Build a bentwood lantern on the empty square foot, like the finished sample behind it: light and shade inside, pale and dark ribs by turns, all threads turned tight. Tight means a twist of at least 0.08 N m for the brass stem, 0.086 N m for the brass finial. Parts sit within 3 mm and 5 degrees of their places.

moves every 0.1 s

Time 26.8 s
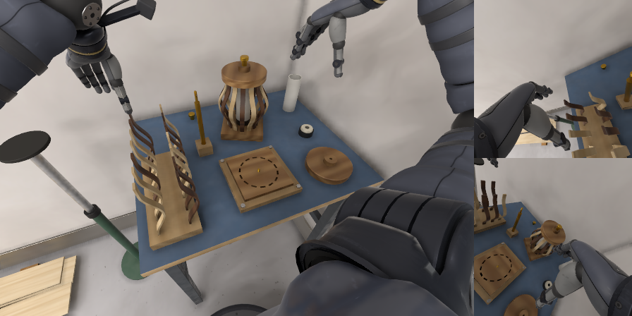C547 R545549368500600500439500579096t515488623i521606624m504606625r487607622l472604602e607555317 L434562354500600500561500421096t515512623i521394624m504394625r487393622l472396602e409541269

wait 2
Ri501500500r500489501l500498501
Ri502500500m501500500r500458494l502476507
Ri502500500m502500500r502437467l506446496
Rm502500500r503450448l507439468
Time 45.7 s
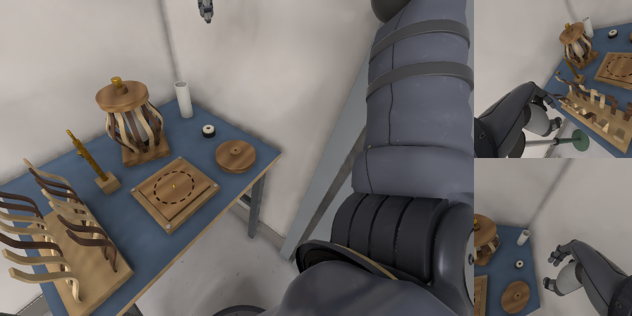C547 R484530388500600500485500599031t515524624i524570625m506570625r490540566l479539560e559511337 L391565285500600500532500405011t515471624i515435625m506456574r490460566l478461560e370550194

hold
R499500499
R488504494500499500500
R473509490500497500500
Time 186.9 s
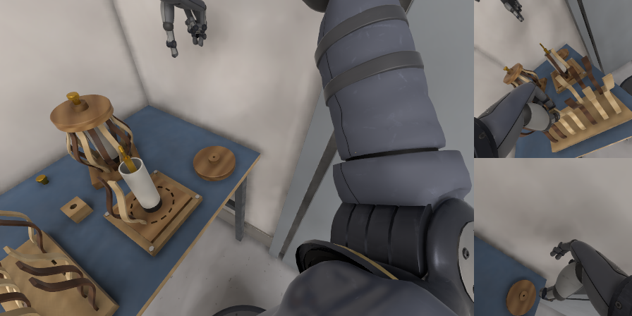C547 R470546388500600500554500584072t515503625i524590626m507590625r490540566l479539559e531506336 L388589269505600507450509414000t515461624i517448625m506457570r490460563l479461556e376544167

Lt506461478m500500497r500500497
Li508537476m500500497r500500497l500500498
Lt506462479m500500497r500500497l500500498
hold
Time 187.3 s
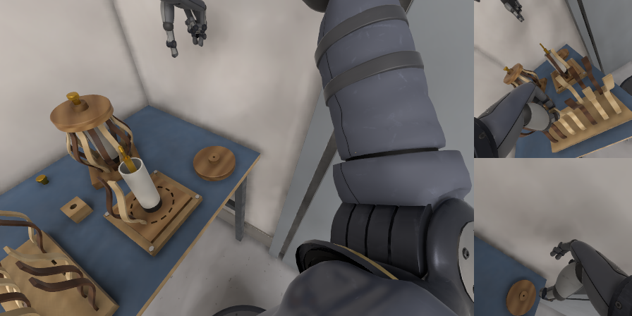C547 R470546388500600500554500584072t515503625i524590626m507590625r490540566l479539559e531506336 L388588269505600507450509414000t515460624i517447626m506456566r490460559l479460553e376544167

L500493500t505467484i507533481m500500497r500499498l500499498
L500481500t505471486i506530484
L501472501500499500500t504474488i505527486m500499498r499499498
L502469502500497500500t504476489i505525488m500499498r499499499l500499499
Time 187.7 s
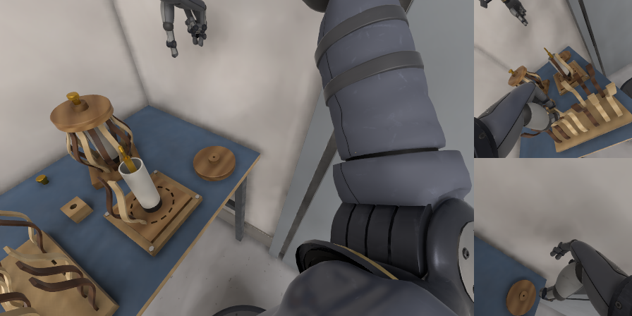C547 R470546388500600500554500584072t515503625i524590626m507590625r490540566l479539559e531506336 L388581269505600508450509414000t514460624i517447626m506456564r490459557l479459552e376543168

L504474505500491500500t504477491i504523489
L506483511499481500500t504479492i504522490m500499499r500498499
L509491515500475500500e501489503
L510496516500473500500t505480492i504521491
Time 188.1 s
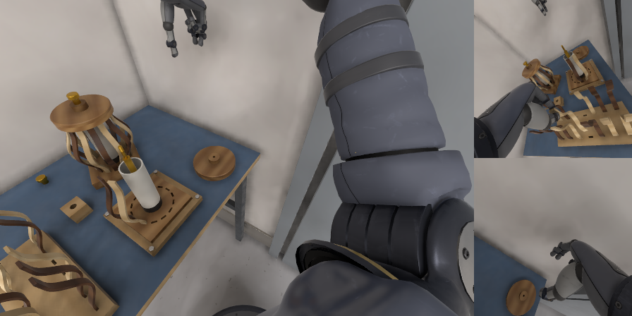C547 R470546388500600500554500584072t515503625i524590626m507590625r490540566l479539559e531506336 L390573273502600508473508404000t514461624i516447626m506455562r490457556l478459551e376539169

L510498516500472500500i504520491
L509499515501471500500t504480492
L509499515501471500500
L510499515500471500500
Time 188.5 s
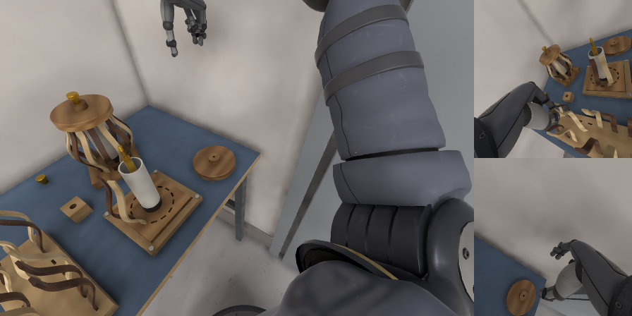C547 R470546388500600500554500584072t515503625i524590626m507590625r490540566l479539559e530506336 L395572281498600508520509402000t514461624i516447626m506455562r490457556l478459551e376533175

L510499515500471500500t504481492
L509499515500471500500i504519492e501471537
L509499516500471500500e504468542
L510500515500471500500e507469546
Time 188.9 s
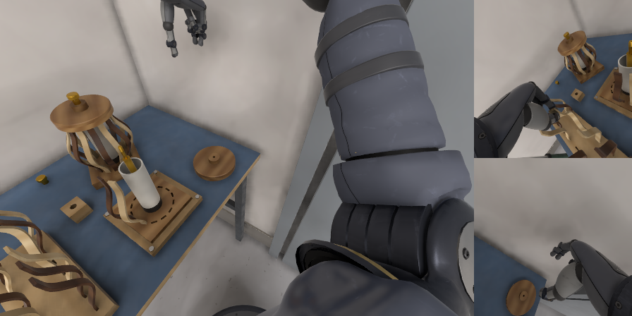C547 R470546388500600500554500584072t515503625i524590626m507590625r490540566l479539559e530506336 L398572286495600507555508417000t514461624i516447626m506455562r490457556l478459551e376521190

L510501515500472500500e511473549
L510501516500472500500e514476551
L510501516500471500500e517479552
L510502516500471500500e520483551
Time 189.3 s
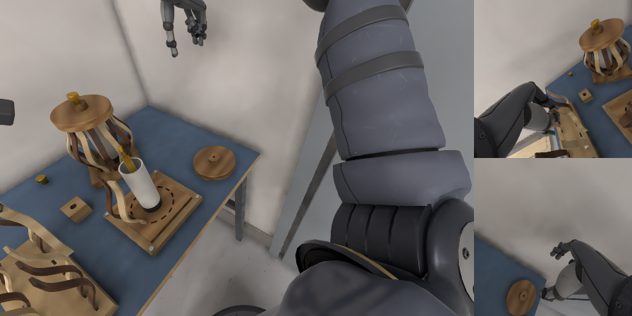C547 R470546388500600500554500584072t515503625i524590626m507590625r490540566l479539559e530506336 L402573293493600504585508448000t514461624i516447626m506455562r490457556l478459551e382510212

L510503516500472500500e521487549
L509503516500472500500e522492547
L509503516500472500500e523496544
L509504516500471500500
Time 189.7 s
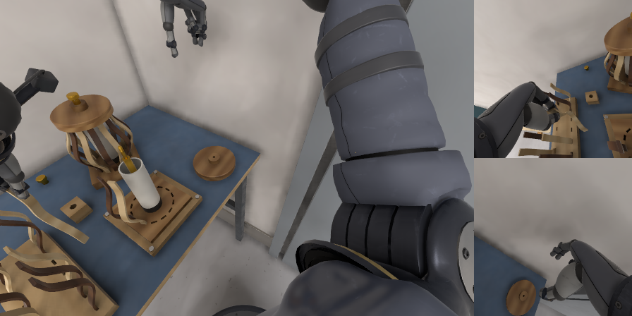C547 R470547388500600500554500584072t515503625i524590626m507590625r490540566l479539559e530506336 L406574300492600501599508488000t514461624i516447626m506455562r490457556l478459551e392506232

L508504516500472500500e528497539
L508504516500472501500e531495535
L508503516500472501500e527502533
L508503517500472500500t505481493e522510532
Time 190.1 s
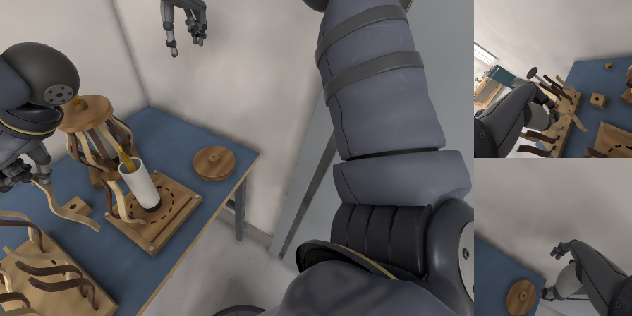C547 R470546388500600500554500584072t515503625i524590626m507590625r490540566l479539559e530506336 L410576308491600497593509536000t514461624i516447626m506455562r490457556l478459551e404506248

L510504518500475500500e520514530
L514506519500479500500e519518529
L518507517500485500500e515521525
L519506514e509521519
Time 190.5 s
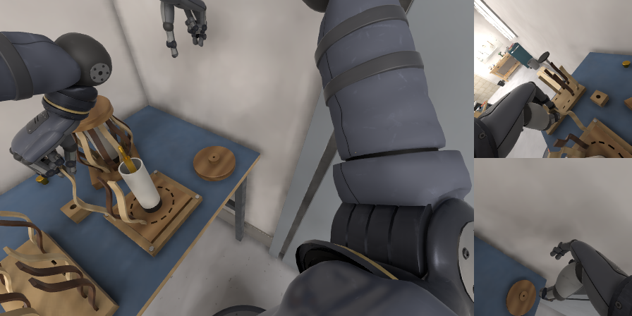C547 R470547388500600500554500584072t515503625i524590626m507590625r490540566l479539559e530506336 L417579315493600494579509560000t515461624i516447626m506455562r490457556l478459551e412514261

L516505510e506516513
L512504507501500500500
L507502504
L503501502
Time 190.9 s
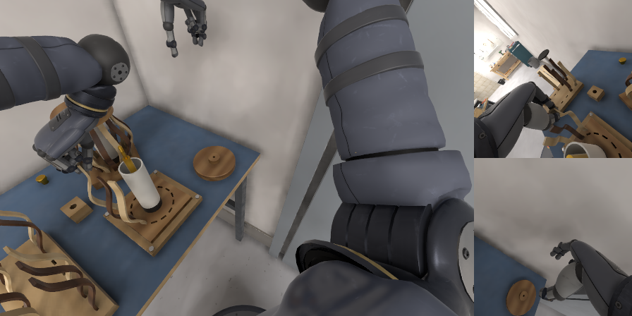C547 R470546388500600500554500584072t515503625i524590626m507590625r490540566l479539559e530506336 L422580318493600495579509560000t515461624i516447626m506455562r490457556l478459551e415518265

hold
hold
hold
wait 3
L503501501500499500500
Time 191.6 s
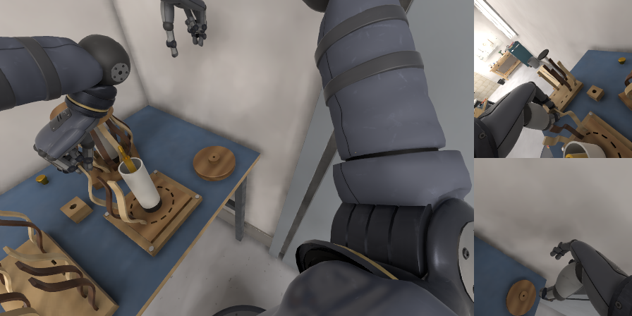C547 R470546388500600500554500584072t515503625i524590626m507590625r490540566l479539559e530506336 L422580318493600495579509561000t515461624i516447626m506455562r490457556l478459551e415518265

L505503502
L505503502
L504503502500499500500
L503503501
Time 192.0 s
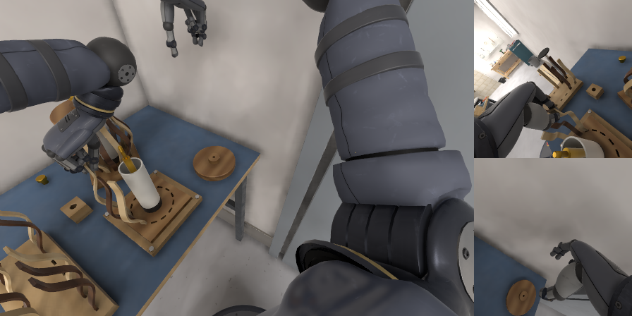C547 R470546388500600500554500584072t515503625i524590626m507590625r490540566l479539559e530506336 L424582319493600495578509562000t515461624i516447626m506455562r490457556l478459551e416520266

L501503500
L500504500
L500505500
L500504500
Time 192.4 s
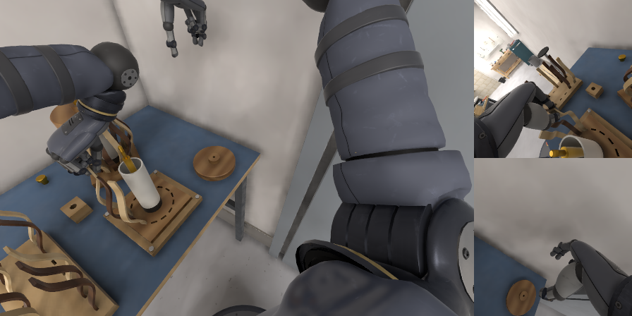C547 R470546388500600500554500584072t515503625i524590626m507590625r490540566l479539559e530506336 L424583319493600495578509562000t515461624i516447626m506455562r490457556l478459551e416521267

hold
hold
hold
L501504501
L503508503
